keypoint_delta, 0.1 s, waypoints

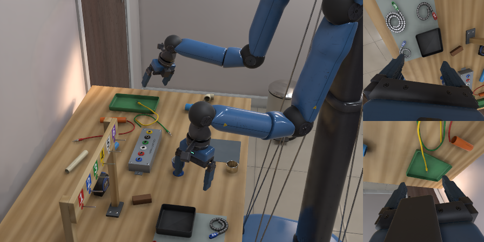R -109 964 1811, -37 90 23, -83 -20 -52, 94. L 40 912 1105, -10 100 -2, -81 -7 59, 94. Base. Camera 1109, 0 54 84, 100 -1 0

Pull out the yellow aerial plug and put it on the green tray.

done
